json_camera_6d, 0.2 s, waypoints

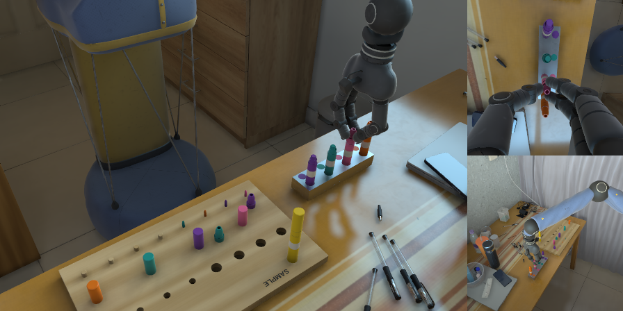R 256 -52 949, -5 74 67, -57 -57 59, 1, tips 0 -14 176, 15 10 178, -15 10 178. Base. Camera 686, 0 -77 -64
{"arm": {"position": [0.256, -0.052, 0.949], "rotation": [-0.822, 0.352, -0.447, -0.567, -0.570, 0.595], "gripper": 0.001, "thumb": [0.000, -0.014, 0.176], "index": [0.015, 0.010, 0.178], "middle": [-0.015, 0.010, 0.178]}, "base": [0.000, 0.000, 0.000]}

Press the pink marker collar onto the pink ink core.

{"arm": {"position": [0.256, -0.047, 0.954], "rotation": [-0.822, 0.352, -0.447, -0.567, -0.570, 0.595], "gripper": 0.000, "thumb": [0.000, -0.009, 0.175], "index": [0.015, 0.006, 0.176], "middle": [-0.015, 0.007, 0.176]}, "base": [0.000, 0.000, 0.000]}
